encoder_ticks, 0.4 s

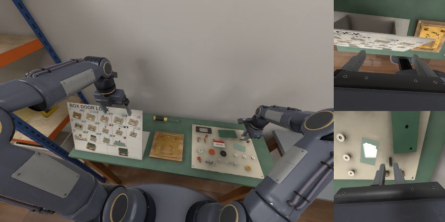R joints 22 42 -1 81 -23 51 -105, 509 -407 913, 0 1 -100, 100 9 0, 19. L joints 1 6 0 96 -21 78 3, 404 298 1152, 0 0 -100, 0 -100 0, 110. Torso joints 576. Base. Camera 51 11 1588, 66 10 -74, 14 -99 0
2304,2525,2039,2975,1787,2629,857,19,2060,2120,2049,3144,1815,2933,2087,110,576,0,0,2048

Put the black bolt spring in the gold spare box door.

2305,2551,2032,2965,1781,2610,867,19,2060,2121,2049,3144,1815,2933,2087,110,576,0,0,2048
